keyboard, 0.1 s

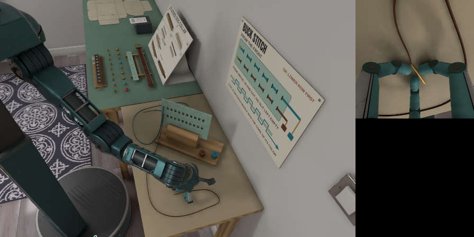R 62 890 429, 0 100 0, -67 0 -74, 16, tips 0 -16 136, 14 8 136, -14 8 136. Base. Camera 889, 3 74 67, 100 -4 0

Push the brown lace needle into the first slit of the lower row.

> d2 f2 w1
